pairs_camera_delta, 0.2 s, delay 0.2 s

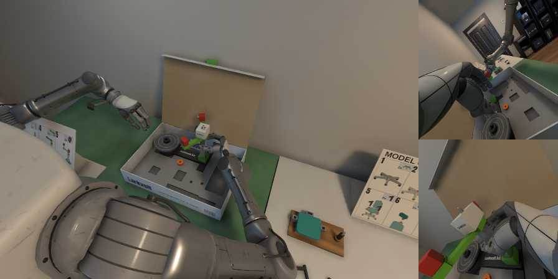R -25 10 977, -88 -14 45, 42 -65 63, 32, tips 15 27 134, 25 75 135, 7 75 135, -11 43 72. L -288 -54 928, 40 76 51, -81 3 59, 39, tips 14 -23 134, 25 -78 135, 7 -79 136, -11 -43 71. Base. Camera 1678, 2 -70 -72

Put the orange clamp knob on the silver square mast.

R: position x=+0 y=+0 z=+1 rotation rx=+0.0 ry=-0.1 rz=+0.0 grip=-27 thumb thumb_x=+2 thumb_y=+23 thumb_z=-6 index index_x=-1 index_y=-12 index_z=-3 middle middle_x=-1 middle_y=-13 middle_z=-4 ring ring_x=+0 ring_y=+0 ring_z=-3 | L: position x=+58 y=+1 z=+77 rotation rx=+6.6 ry=+5.9 rz=+16.1 grip=+1 thumb thumb_x=+0 thumb_y=+0 thumb_z=+0 index index_x=+0 index_y=+0 index_z=+0 middle middle_x=+0 middle_y=+1 middle_z=-1 ring ring_x=+0 ring_y=+0 ring_z=+0 | base forward=+0 left=+0 turn_left=+0.0
